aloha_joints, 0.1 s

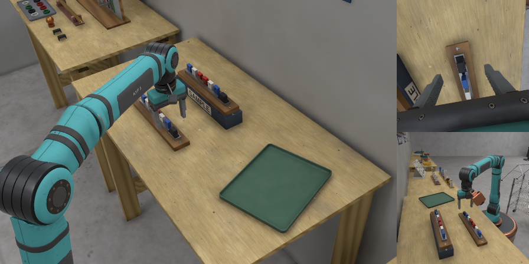R joints -19 8 89 0 83 -55, 704 216 977, 0 0 -100, -96 29 0, 80. Base. Camera -2 -618 1827, 54 54 -64, 66 -75 -8
[-0.324, 0.135, 1.553, -0.002, 1.450, -0.952, 0.73, 0.000, 0.000, 0.000]

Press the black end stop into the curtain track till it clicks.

[-0.333, 0.109, 1.521, -0.002, 1.510, -0.943, 0.73, 0.000, 0.000, 0.000]
